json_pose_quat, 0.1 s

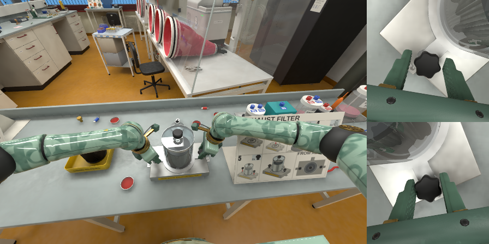R 450 -120 73, 7 29 -95, 97 -23 0, 35. L 448 89 74, 16 -24 -96, -83 -56 0, 46. Base. Camera 126 -8 618, 69 -7 -72, -9 -100 0
{"right": {"position": [0.450, -0.120, 0.073], "rotation": [0.094, -0.774, -0.614, -0.119], "gripper": 0.035}, "left": {"position": [0.448, 0.089, 0.074], "rotation": [0.068, 0.872, -0.467, 0.130], "gripper": 0.046}, "base": [0.000, 0.000, 0.000]}

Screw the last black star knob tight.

{"right": {"position": [0.451, -0.121, 0.073], "rotation": [0.065, -0.889, -0.433, -0.134], "gripper": 0.024}, "left": {"position": [0.449, 0.088, 0.074], "rotation": [0.053, 0.918, -0.368, 0.136], "gripper": 0.027}}
